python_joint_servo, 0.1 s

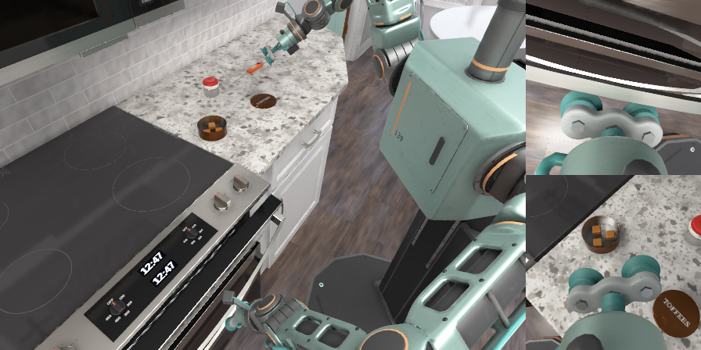R joints 162 15 -74 142 -60 5 106, 363 -488 1158, 78 -2 -63, 10 -98 16, 40. L joints 84 31 45 95 4 18 99, 565 127 785, 44 -44 -78, -70 -71 0, 40. Torso joints 738. Camera 565 487 1628, -14 -70 -70, -98 19 0
right.servo_j([2.833, 0.268, -1.293, 2.486, -1.044, 0.082, 1.841])
right.gripper.move(0.040)
left.servo_j([1.468, 0.536, 0.792, 1.655, 0.071, 0.309, 1.725])
left.gripper.move(0.040)
torso.move(0.738)

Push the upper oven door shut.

right.servo_j([2.832, 0.268, -1.292, 2.485, -1.043, 0.082, 1.844])
left.servo_j([1.493, 0.498, 0.817, 1.629, 0.119, 0.291, 1.770])
